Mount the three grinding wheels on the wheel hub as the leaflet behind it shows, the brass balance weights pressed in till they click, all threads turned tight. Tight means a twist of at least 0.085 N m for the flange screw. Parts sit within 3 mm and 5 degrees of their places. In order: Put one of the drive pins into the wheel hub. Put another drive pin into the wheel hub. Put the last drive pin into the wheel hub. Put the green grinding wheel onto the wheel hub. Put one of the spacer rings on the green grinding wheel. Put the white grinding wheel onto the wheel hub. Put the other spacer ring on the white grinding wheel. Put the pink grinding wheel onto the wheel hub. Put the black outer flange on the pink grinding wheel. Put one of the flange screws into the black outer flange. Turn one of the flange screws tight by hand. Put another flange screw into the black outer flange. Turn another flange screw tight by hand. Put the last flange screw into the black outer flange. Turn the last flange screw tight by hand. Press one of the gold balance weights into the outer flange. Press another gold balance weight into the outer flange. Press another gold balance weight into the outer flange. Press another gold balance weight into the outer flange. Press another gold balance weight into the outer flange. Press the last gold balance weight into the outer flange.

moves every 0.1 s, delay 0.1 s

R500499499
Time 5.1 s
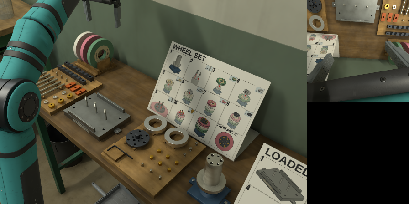C538 R456613504500600500410500543110

R500499498
R501499497 B501502500
R502499495 B502504500
R503498493 B503505500
R505499491 B504506500
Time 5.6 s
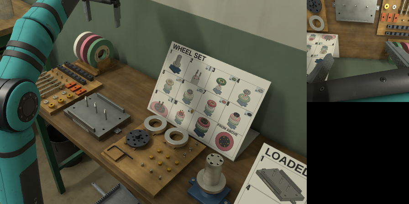C538 R456613504500600500410500543110

R507498489 B505508500
R508499488 B506510500
R508499486 B507512500
R509499484 B508513500
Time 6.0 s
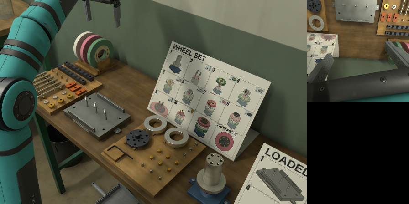C538 R456613504500600500410500543110

R510499482 B508513500
R511498482 B508514500
R512499481 B508514500
R512499481 B509515500
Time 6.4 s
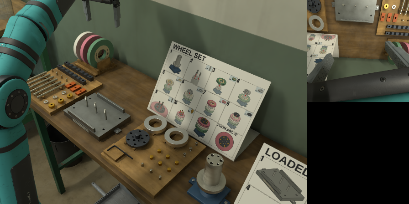C538 R455613504500600500410500543110

R512499481 B509515500
R511498480 B509515500
R511499481 B509515500
R511499481 B508514500
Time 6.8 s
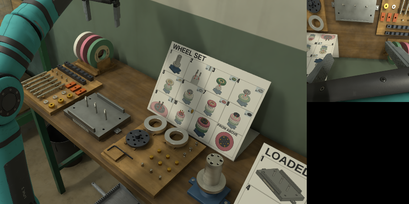C538 R455613504500600500410500543110

R511499483 B508513500
R510498483 B507512500
R509498484 B507511500
R508499486 B506510500
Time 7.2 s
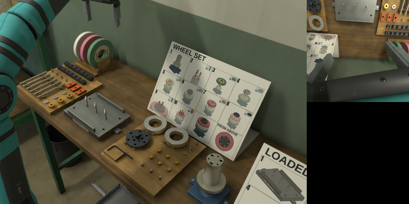C538 R456613504500600500410500543110

R507499488 B505509500
R506499490 B504507500
R504499492 B503505500
R503499494 B502503500
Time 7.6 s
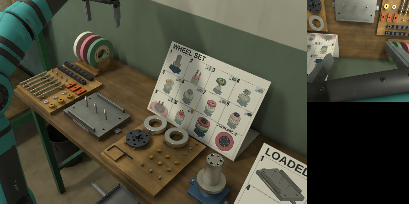C538 R456613504500600500410500543110

hold
hold
hold
hold
R504499490
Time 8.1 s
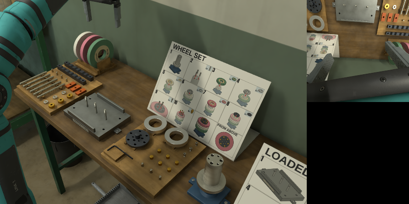C538 R456613504500600500410500543110

R509499480
R516498466
R522498454
R528499445
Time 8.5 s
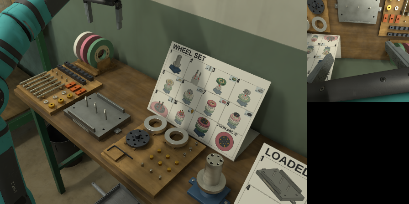C538 R458613499500600500410500543110

R532499437
R534499433
R534499431500500500460
R534499431500500499460
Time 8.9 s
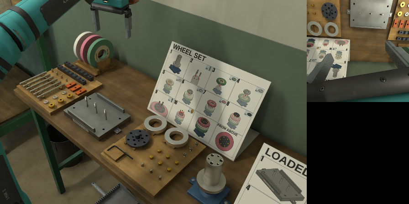C538 R468613481499600500410499543110

R534499430499500499460
R534499430499500499460
R534500430499500499460
R534503431
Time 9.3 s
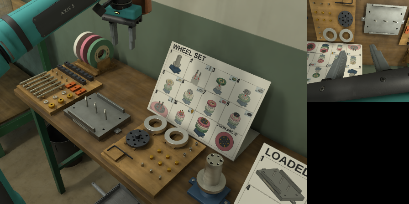C538 R479613459500600500410499543039

R534507431
R534514433
R533521434
R531530438
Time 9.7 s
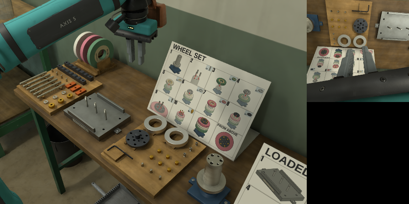C538 R490615438500600501410499543020

R529538442
R525548449
R522556456
R517564465
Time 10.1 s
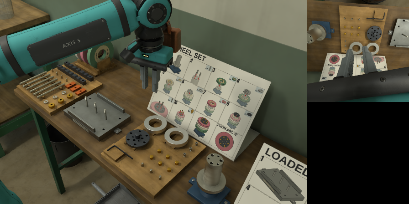C538 R500626419500600501410499543020

R513568472
R508572481
R505574487
R502575493
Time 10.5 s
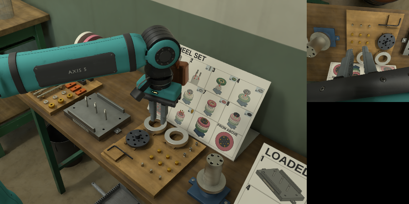C538 R505647409500600500410500543020

R501575496
R500572498
R499568499
R499555499
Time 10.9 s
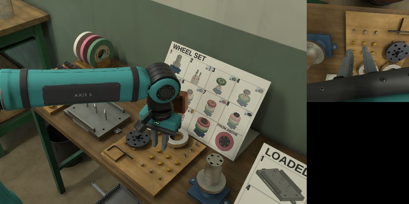C538 R506671408500600500410500543020

R499540499
R499522499
hold
hold
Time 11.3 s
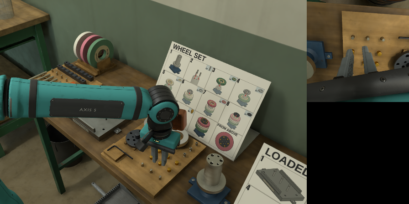C538 R506687407500600500410500543020

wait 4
R498498499
hold
hold
R499502495
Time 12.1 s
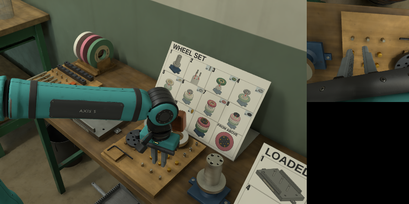C538 R506688407500600500410500543020

R500505490
R501509486
R501512486
R501514490
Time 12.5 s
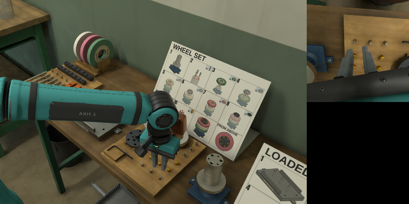C538 R506690404500600500410500543020

R500516494
R499517497
R499517499
R499516500
